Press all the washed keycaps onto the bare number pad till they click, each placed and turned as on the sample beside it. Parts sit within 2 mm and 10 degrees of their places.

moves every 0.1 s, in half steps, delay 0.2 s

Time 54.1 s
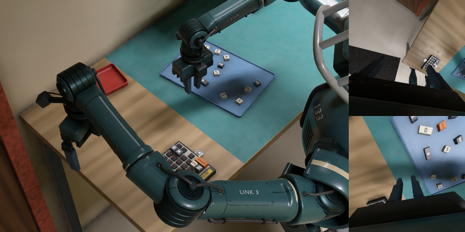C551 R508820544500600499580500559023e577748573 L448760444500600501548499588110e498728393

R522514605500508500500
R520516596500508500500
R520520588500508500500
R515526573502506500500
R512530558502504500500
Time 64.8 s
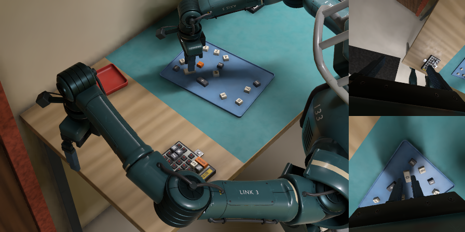C551 R505829569500600500472500596023e578757574 L448760444500600501548499588110e498728393

hold
R500514500e496500499
R500528500
R498528498
R500520500
R500512500
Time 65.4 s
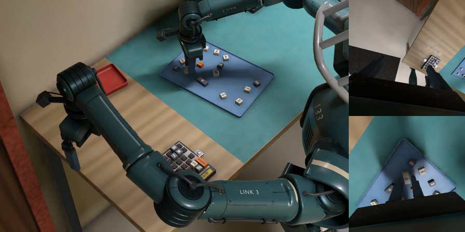C551 R505833569500600500472500596023e577758574 L448760444499600501548499588110e498728393

hold
hold
R500502500500500500489
hold
hold
hold
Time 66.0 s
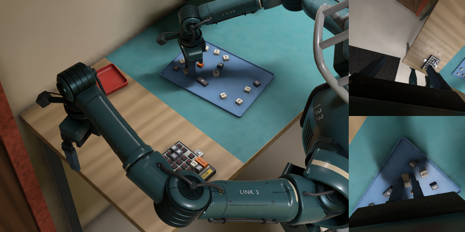C551 R505835569500600500472500596023e577759573 L448760444499600501548499588110e498728393

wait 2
R500490500
R500478498
R498470489500498500500
R500472480500496500500
R500474463500494500500
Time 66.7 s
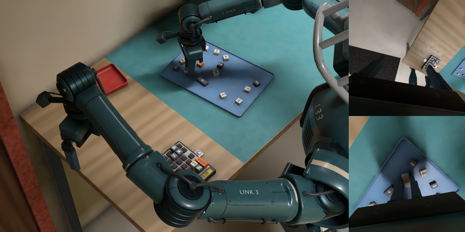C551 R505832569500600500472500596018e578758574 L448760444500600501548499588110e498728393

R499476449500492500500
R499476430500490500500
R498478416500488500500
R498480403500486500500
R500482396498486500500
